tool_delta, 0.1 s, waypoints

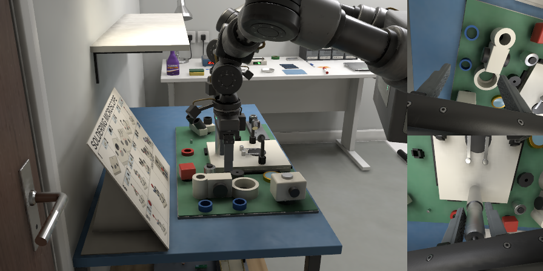R 49 425 1218, -1 100 -1, 36 0 -93, 34. L 54 438 947, 0 100 0, -8 0 100, 81. Camera 1360, 0 37 93, 100 1 0

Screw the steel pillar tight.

R500500500500502446500 L499501500501500500500
